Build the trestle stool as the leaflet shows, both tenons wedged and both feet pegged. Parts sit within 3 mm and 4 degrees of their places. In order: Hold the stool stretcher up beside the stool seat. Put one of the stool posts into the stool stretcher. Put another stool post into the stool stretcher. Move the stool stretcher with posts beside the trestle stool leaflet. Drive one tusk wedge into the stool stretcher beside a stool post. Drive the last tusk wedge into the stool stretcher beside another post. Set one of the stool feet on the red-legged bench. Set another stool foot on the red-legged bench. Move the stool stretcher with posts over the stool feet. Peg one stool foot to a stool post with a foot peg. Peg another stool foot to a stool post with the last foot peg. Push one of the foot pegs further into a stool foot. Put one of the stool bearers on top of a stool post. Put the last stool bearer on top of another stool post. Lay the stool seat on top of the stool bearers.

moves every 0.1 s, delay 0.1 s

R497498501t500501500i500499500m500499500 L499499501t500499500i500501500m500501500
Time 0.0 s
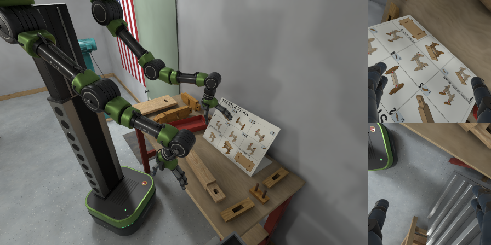C536 R483665377500600500592500460126t500425646i512574647m488574647e425579403 L548656472544588481420548535126t500575645i512426647m488426647e458593511

R501502499499500497500t500509500i500491500m500491500 L497497498501504500500t500491500i500509500m500509500
R508509497496500491500t500512500i500488500m500488500 L495495494503509500500t500488500i500512500m500512500
R515507488494503485500t500511500i500489500m500489500 L491491487505518500500t500489500i500511500m500511500
R520498477493507480500t500510499i500490499m500490499 L488488481507526500500t500489500i500511500m500511500
R523482464493513478500t500511500i500489500m500489500 L485485475509534500500t500489500i500511500m500511500
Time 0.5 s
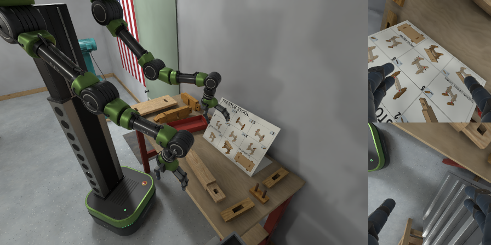C536 R488667373512599495590487458104t500438646i512560647m488560647e421584404 L546654469541589478426546549105t500562646i512440647m488440647e457593509

R524468454494518477500t500511500i500489500m500489500 L483482471511538501500t500489500i500511500m500511500
R523460450495520477500t500512500i500488500m500488500 L482481469512541501500i500505500m500505500
R522458450496520478500t500511500i500489500m500489500 L482481469512542501500t500498500i500502500m500502500
R518463457496518482500t500511500i500489500m500489500 L481482469512543501500t500494500i500505500m500505500
R514470467497514486500t500504500i500497500m500497500 L482481469512543501500t500484499i500513500m500513500
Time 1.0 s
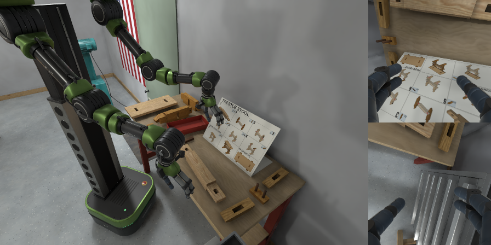C536 R497655356535592482572461442074t500454646i512545647m488545647e415588400 L540648458528592473459537584086t500552646i512449647m488449647e456591503

R509479479498510490500t500515498i500489499m500489499 L482481469512543500500t500495500i500503500m500503500
R504487488t500503500i500497500m500497500 L482481469512542500500t500504500i500497500m500497500
Rt500514498i500489499m500489499 L481482469512542500500
Rt500496500i500502500m500502500 L481481469512542501500
Rt500496500 L482481468512543501500
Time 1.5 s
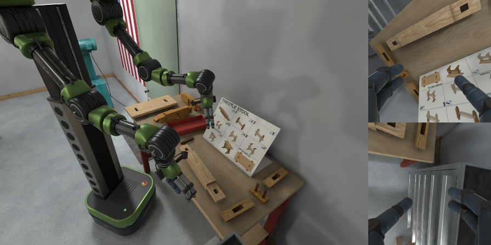C536 R500648348542587476560453435051t500467645i512535646m488535646e413588398 L532641445513596477513521597081t500549646i512451647m488451647e454589495

L482481468512543500500
R499499502 L481481468512543500500
L481481469512543500500
L482481470511541500500
L483482471511539500500
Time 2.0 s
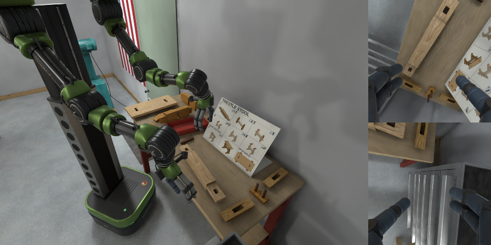C536 R500648348542587476560453435061t500461645i512539646m488539646e413588398 L524633432502600490570506571083t500550646i512450647m488450647e449586486

L485485475509534500500
L488488481507527500500
L492492488505518500500
hold
hold
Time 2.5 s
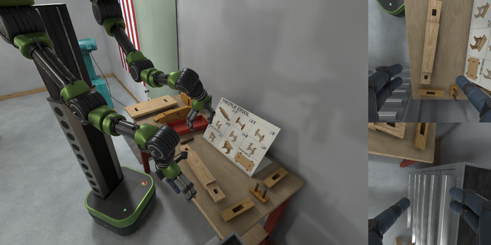C536 R500648348542587476560453435061t500461645i512539646m488539646e413588398 L520629424500600500590500544083t500550646i512450647m488450647e447585482

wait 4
L498499502
R498498503 L498499503
L498498504
hold
hold
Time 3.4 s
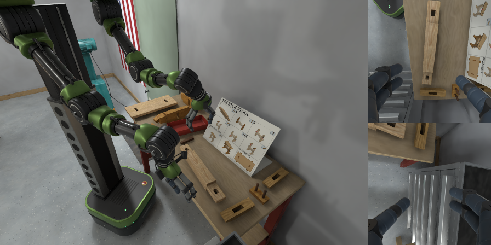C536 R499648348542587476560453435061t500461645i512539646m488539646e413588398 L519629424500600500590500543083t500550646i512450647m488450647e446585482

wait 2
L499500501
R499501501 L499502501
R499505501e503504499 L499507501e502504499
R499512502e503511499 L499513502e502512499
R499519502e503519499 L499520502e502519499
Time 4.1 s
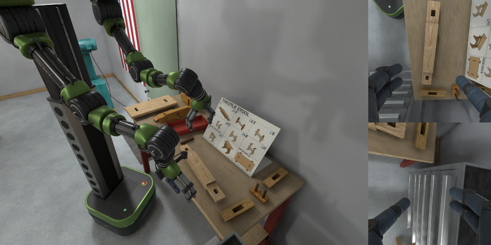C536 R499649348543587476560453435061t500461645i512539646m488539646e413589398 L519630424500600500590500543083t500550646i512450647m488450647e446585482

R499525502e503523499 L499525502e502523499
R499531501e503524499 L499531502e502525499
R499532501e503525499 L499532502e502526499
R499530501e503525499 L499531502e502526499
R499528502e503526499 L499529501e502526499
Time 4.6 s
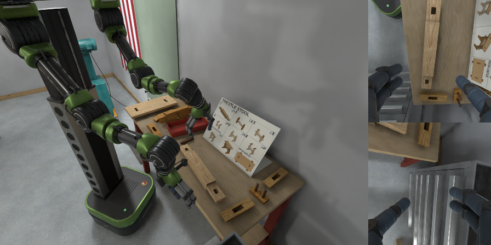C536 R499659348542587476560453435061t500461645i512539646m488539646e413598398 L519640424500600500590500543083t500550646i512450647m488450647e446595482

R499527502e503526499 L499528501e502526499
R499528502e503526499 L499528501e502526499
R499527502e503526499 L499527502e502526499
R499528501e503526499 L499528502e502526499
R499528501e503526499 L499528502e502526499
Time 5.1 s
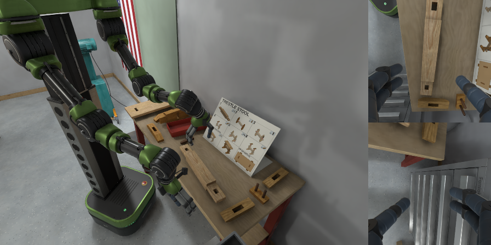C536 R499672348542587476560453435061t500461645i512539646m488539646e413612398 L519653424500600500590500543083t500550646i512450647m488450647e446608482

R499527501e503526499 L499527502e502526499
R499527501e503526499 L499528502e502526499
R499527502e503526499 L499528501e502526499
R499527502e503526499 L499528501e502526499
R499527502e503526499 L500527501e502526499
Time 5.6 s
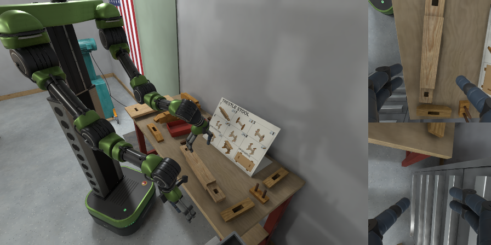C536 R499684348542587476560453435061t500461645i512539646m488539646e413623398 L519664424500600500590500543083t500550646i512450647m488450647e446620482

R499527501e503526499 L500528502e502526499
R499527501e503526499 L500528502e502526499
R499526501e502526499 L499527502e502526499
R499526501e502526499 L499526501e502526499
R499526502e502526499 L499526501e502526499
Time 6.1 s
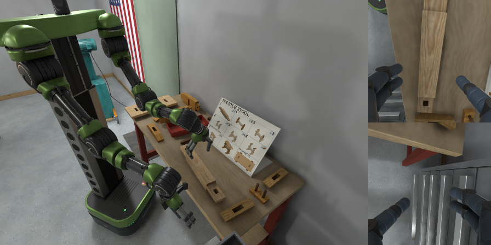C536 R499695348542587476560453435061t500461645i512539646m488539646e413634398 L519675424500600500590500543083t500550646i512450647m488450647e446631482

R499524502e502526499 L499523501e502526499
R499519502e502524499 L499519502e502523499
R499512501e502516499 L499512502e502515499
hold
hold
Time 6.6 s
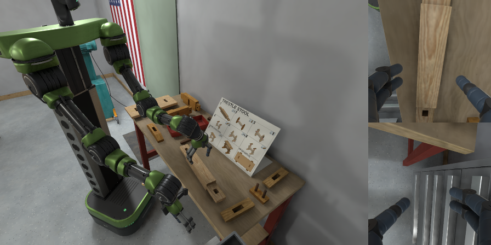C536 R499703348542587476560453435061t500461645i512539646m488539646e413643398 L519683424500600500590500543083t500550646i512450647m488450647e446639482

hold
hold
L500501501
L501502500
hold
hold
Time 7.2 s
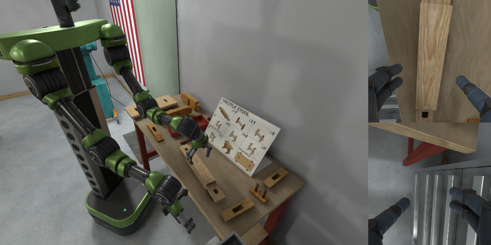C536 R499703348542587476560453435061t500461645i512539646m488539646e413643398 L519684424500600500590500543083t500550646i512450647m488450647e447640482

hold
hold
L500508501t500496500i500504500m500504500
L501518500
L501527500t500496500i500504500m500504500
L500531500499500500500t500496500i500504500m500504500
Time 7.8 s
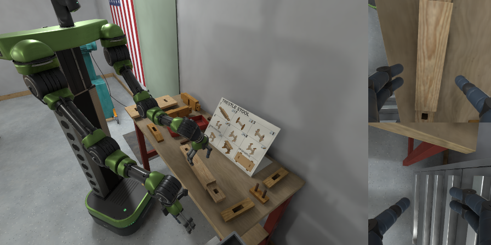C536 R499703348542587476560453435061t500461645i512539646m488539646e413643398 L519686424500600500590500543079t500548646i512452647m488452647e447639482

L500530501t500493500i500505500m500505500
L499527501t500498500i500503500m500503500
L499523501t500492499i500507499m500507499
L499520501t500502500i500500499m500500499
L499514501t500502500i500499500m500499500
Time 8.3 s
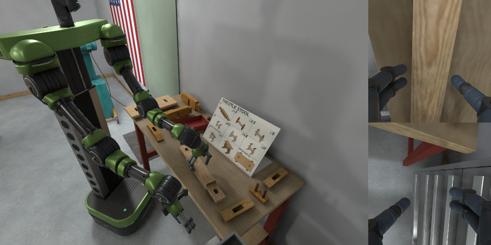C536 R499703348542587476560453435061t500461645i512539646m488539646e413643398 L520698424500600500590500543067t500542646i512458647m488458647e447639482

hold
hold
L499500502
hold
hold
Lt500496500i500504500m500504500
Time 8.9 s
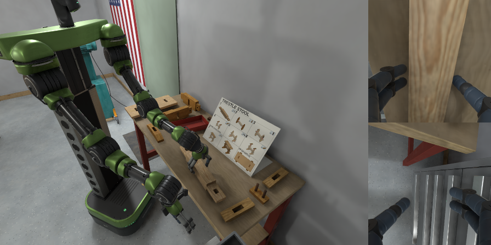C536 R499703348542587476560453435061t500461645i512539646m488539646e413643398 L520702424500600499590500543070t500544646i512457647m488457647e447639482

Lt500495500i500505500m500505500
hold
Lt500495500i500505500m500505500
Lt500495500i500505500m500505500
Lt500495500i500505500m500505500
Lt500495500i500505500m500505500
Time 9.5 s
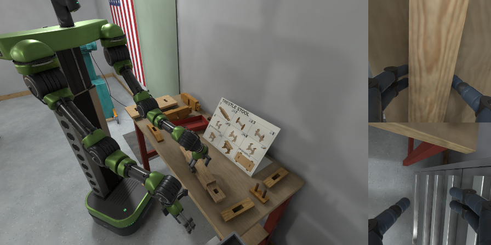C536 R499703348542587476560453435061t500461645i512539646m488539646e413643398 L520702424500600499590500543057t500537646i512463647m488463647e447639482

Lt500500499i500505500m500505500
Lt500494499i500504499m500504499
Lt500483496i500512498m500512498
Lt500472491i500520495m500520495
Lt500469490i500522494m500522494
Lt500470490i500524494m500524494
hold
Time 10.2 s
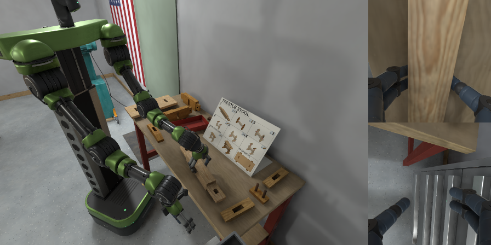C536 R499703348542587476560453435061t500461645i512539646m488539646e413643398 L520702424500600499590500543050t500533645i512466646m488466646e447639482

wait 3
L499498501
hold
hold
L499488501
L499476501
L500460501
R499498502 L500447503498498500500
L500443512489492499500
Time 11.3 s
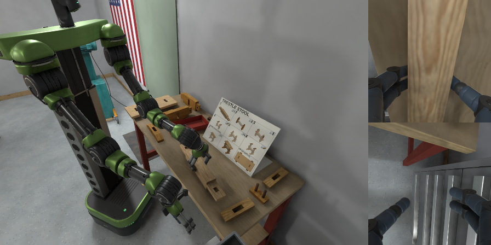C536 R499703348542587476560453435061t500461645i512539646m488539646e413643398 L520697423500600499590500543050t500533645i512467647m488467647e447640482

L500445523480484497500
L500452533471478496500
R498499504500501500500 L500456538466474496500
R494501513501505501500 L500460540463472496500
R489503525503510501500 L500462540462472496500
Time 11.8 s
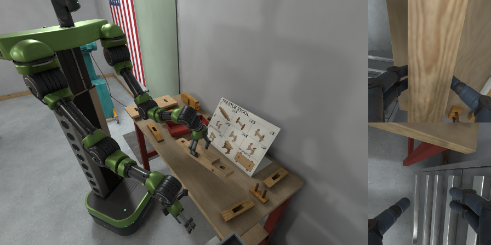C536 R499703348542587476560453435061t500461645i512539646m488539646e413643398 L521677431506596474580511559050t500533645i512467647m488467647e444649492

R484505543506519502500 L500463540462471496500
R481504559510527503500 L500463539462471495500
R483496571513535504500 L500464539462471495500
R487485576515540505500 L499464538462471495500
R493473576516542505500 L499465538462471495500
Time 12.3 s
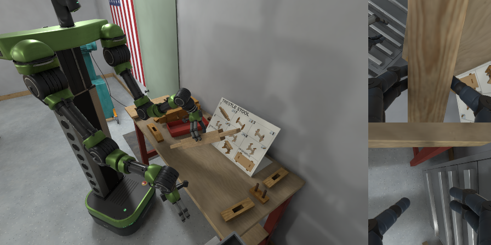C536 R494704368531591473537462415061t500460645i512539646m488539646e406654409 L523661446531567433552547571050t500533645i512467647m488467647e435663513

R496463573516543506500 L499465537461472495500
R495455568517544506500 L500465536461471495500
R491449564517544505500 L500464536461471495500
R481448561517544505500 L499464535462471495500
R469451558516543505500 L499464534462472495500
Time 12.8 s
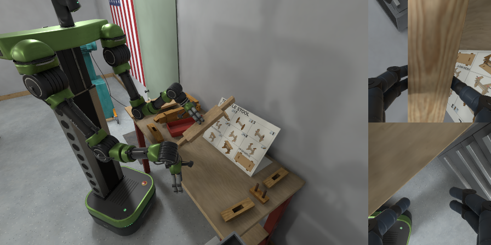C536 R493689395512598481483483403061t500460645i512539646m488539646e405657418 L524647460563527427530579554050t500533645i512467647m488467647e421670525

R457458554515540505500 L499466533463473495500
R450467547514536505500 L500468531465474496500
R452477537511528504500 L500473525471478496500
R461485527508521503500 L499479518478483497500
R474492516505513502500 L499487511486490498500
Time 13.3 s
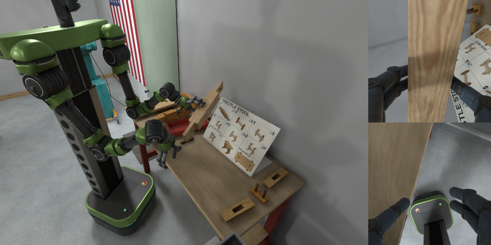C536 R479675414501600495441497419061t500460645i512539646m488539646e396663423 L526635472584496446520595524050t500533645i512467647m488467647e413672529

hold
L499496502497498499500
hold
hold
hold
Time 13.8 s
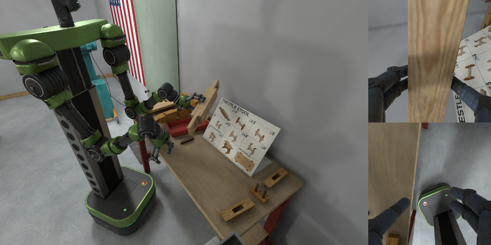C536 R473673418500600500432499426061t500460645i512539646m488539646e391665425 L526632474589489455519597514050t500534645i512467647m488467647e411672530

hold
hold
R499500499
hold
R499500499
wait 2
